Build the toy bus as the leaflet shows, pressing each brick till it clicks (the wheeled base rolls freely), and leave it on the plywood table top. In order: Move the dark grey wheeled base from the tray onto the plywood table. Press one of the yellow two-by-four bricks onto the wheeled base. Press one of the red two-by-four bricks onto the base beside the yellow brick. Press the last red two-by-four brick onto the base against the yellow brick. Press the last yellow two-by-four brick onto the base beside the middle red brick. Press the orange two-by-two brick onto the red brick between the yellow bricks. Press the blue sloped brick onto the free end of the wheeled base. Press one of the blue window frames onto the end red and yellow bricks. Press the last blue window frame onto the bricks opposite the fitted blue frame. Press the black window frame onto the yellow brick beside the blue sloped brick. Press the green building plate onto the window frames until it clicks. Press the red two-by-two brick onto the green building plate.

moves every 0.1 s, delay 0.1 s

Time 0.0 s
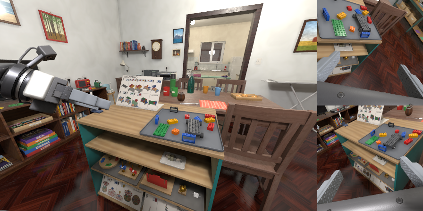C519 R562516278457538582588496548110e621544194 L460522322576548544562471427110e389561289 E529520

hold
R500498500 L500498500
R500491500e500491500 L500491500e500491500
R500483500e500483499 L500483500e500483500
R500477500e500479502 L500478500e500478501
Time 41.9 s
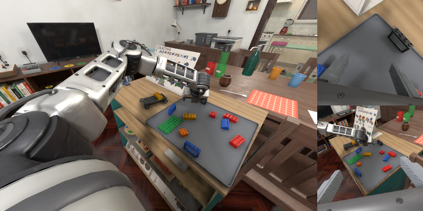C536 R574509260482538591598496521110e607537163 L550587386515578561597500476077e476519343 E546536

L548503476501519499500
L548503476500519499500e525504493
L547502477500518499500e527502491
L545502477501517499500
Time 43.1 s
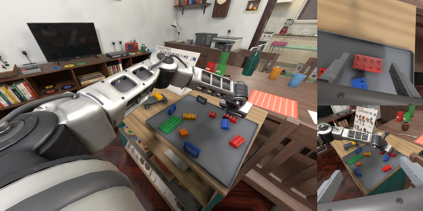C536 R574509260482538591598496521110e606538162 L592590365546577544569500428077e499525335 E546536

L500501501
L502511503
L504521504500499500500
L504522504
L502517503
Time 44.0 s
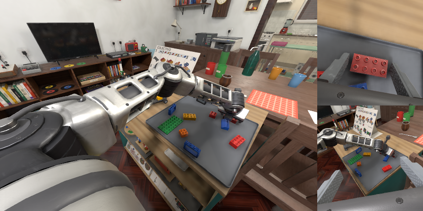C536 R574509260482538591598496521110e606538162 L594599366546577545570500429077e502531333 E546536

L499500500500500500474
hold
hold
hold
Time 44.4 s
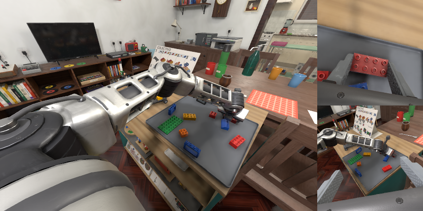C536 R574509260482538591598496521110e606538162 L594599366546577545570500429062e502531333 E546536

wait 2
L500489501
L497478502
L484477509500501500500
L471482516500503500500e467484517
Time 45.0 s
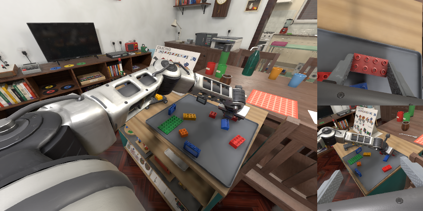C536 R574509260482538591598496521110e606538162 L593593367546577545570500428062e498527335 E546536

L461488522500504500500e460484518
L457492524500504500500
L456495524500504500500
L456496524499504500500
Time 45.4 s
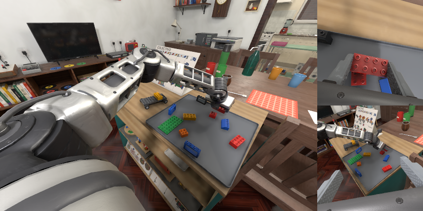C536 R574509260482538591598496521110e606538162 L575588377549576542566500425062e479522343 E546536

L456495524499504500500
L456495525500504500500
L456496525500505500500
L455496525500504500500e462498499
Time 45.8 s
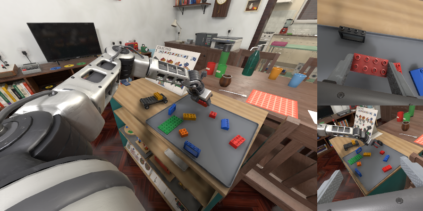C536 R574509260482538591598496521110e606538162 L555586388551577539561500420062e459523345 E546536

L455495524500504500500e464499497
L456495524500504501500
L456496525500504501500
L456497524500505500500
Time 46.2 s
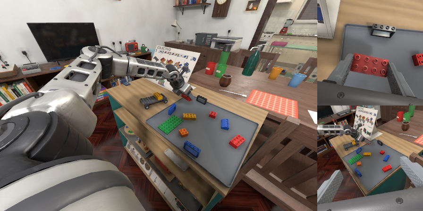C536 R574509260482538591598496521110e607538162 L535584399553577535556500417062e444524343 E546536

L456496524500504500500
L458496523500504500500
L464497520501504500500
L468499518501503501500
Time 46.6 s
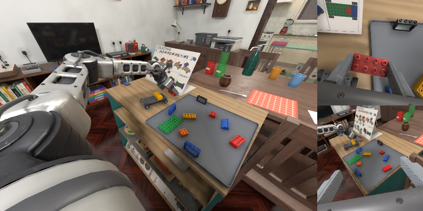C536 R574509260482538591598496521110e607538163 L516582409556577532550499414062e435527341 E546536

L473500515500502501500
L479502512500502500500
L488507507
L495510503
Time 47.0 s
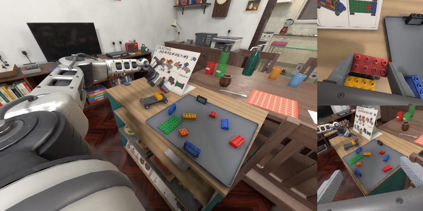C536 R574509260482538591598496521110e607538163 L506583415557577530547500412062e433529340 E546536

L499506501
hold
hold
hold
L500506499
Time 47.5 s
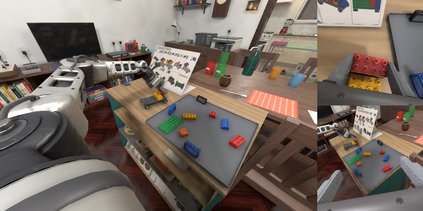C536 R574509260482538591598496521110e607537163 L505585415557577530547500412062e434529340 E546536

L500511499
L500513500
L500511500
L499507499
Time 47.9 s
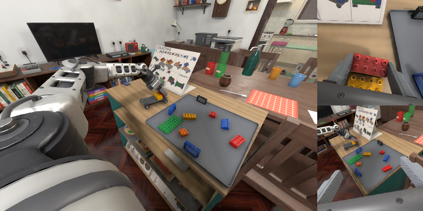C536 R574509260482538591598496521110e607538163 L505589415557577530547500412062e434531340 E546536

L498504499
L499502499
L500502499
L500502500
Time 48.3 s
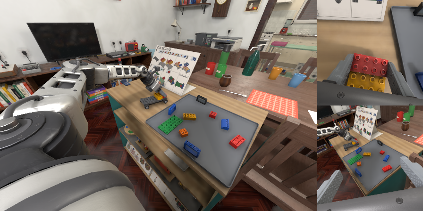C536 R574509260482538591598496521110e607538163 L505591415557577530547500412062e434531340 E546536

L499502501
hold
L500503501
L500507500499500501500
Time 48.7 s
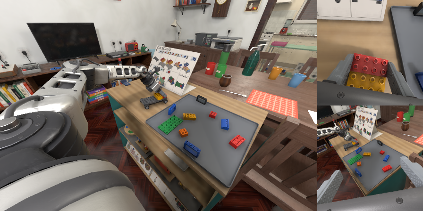C536 R574509260482538591598496521110e606538163 L505591415557576530547500412062e434532340 E546536

L499512500499500502500
L498519500498500503500
L498524499498500504500
L497523499498500504500
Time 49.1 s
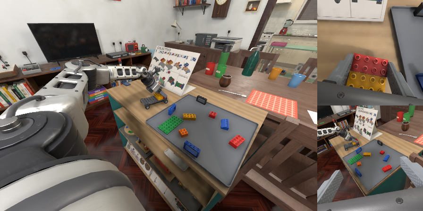C535 R574509260482538591598496521110e606538163 L506592416557576530547500412062e436532342 E546536

L496521499
L496513498498500503500
L496504498499500501500
L497502499
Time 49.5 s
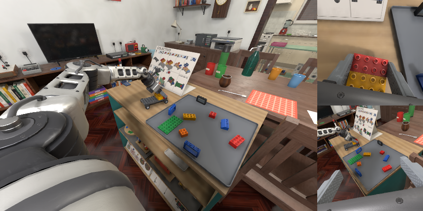C535 R574509260482538591598496521110e606538163 L505592415557576530547500412062e434532341 E546536

hold
hold
L500502500500500500515
hold
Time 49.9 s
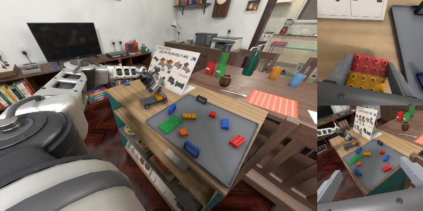C536 R574509260482538591598496521110e607537163 L505592415557577530547500412063e434532340 E546536

hold
hold
hold
hold
L500488500e499493501
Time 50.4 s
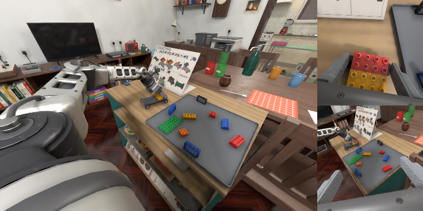C536 R574509260482538591598496521110e607537163 L505593415557577530547500412077e434532340 E546536

L502477499500501500500
L510474490500505500500
L519479479500510501500
L527487471500515501500
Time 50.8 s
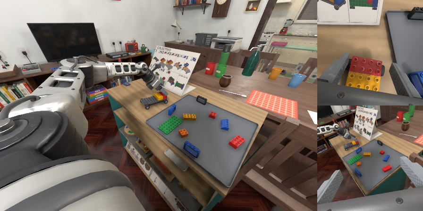C536 R574510260482538591598496521110e606538162 L508584411558577527542500409077e433529340 E546536

L531496466500517500500
L533502464500518500500
L533504464499519500500
Re500499500 L534504464499518500500e515499505
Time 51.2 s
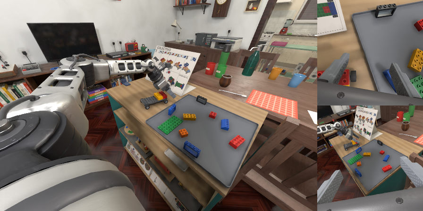C536 R574510260482538591598496521110e606538162 L521583396563577511517500401077e436529341 E546536

L533504463500518500500e516498505
L532503464500518500500
L532504464500518500500
L532505464500518500500
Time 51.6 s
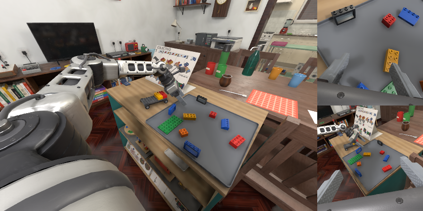C536 R574509260482538591598496521110e606537162 L536584380563577493489500401077e444529343 E546536

L532504464500518500500
L532504464500518500500
L531504464500518500500
L531504464500518500500e533501502
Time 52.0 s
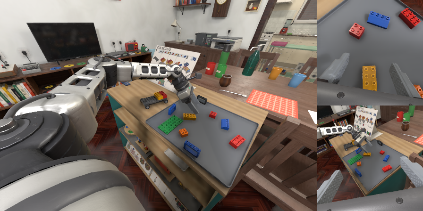C536 R574509260482538591598496521110e606537162 L550586364559578476462500407077e456531345 E546536

Re501503503 L531504465500518500500
L531503465500518500500
L530504465500518500500
L529504465500517500500
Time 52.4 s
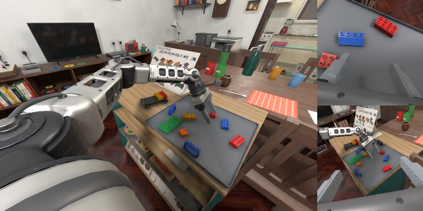C536 R574509260482538591598496521110e607538163 L564587348549578461438500422077e473532344 E546536

L528504467500516500500
L525503471500515500500
L522503475500513500500
L518503480500510500500
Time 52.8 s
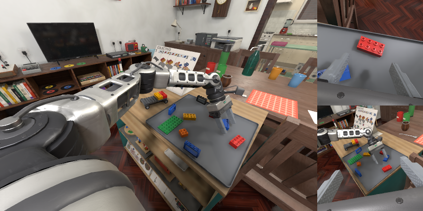C536 R574509260483538591598496521110e607538163 L576589334538578450421500439077e489535340 E546536

L514502484500507500500
L507500491
L502500498
hold
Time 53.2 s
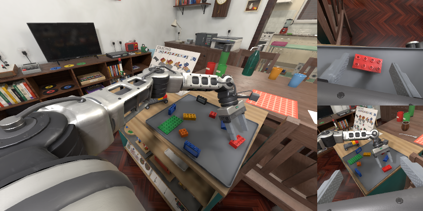C536 R574509260482538591598496521110e607538163 L581590329534578447416500446077e494536337 E546536

hold
L502511498
L503521496
L502523495
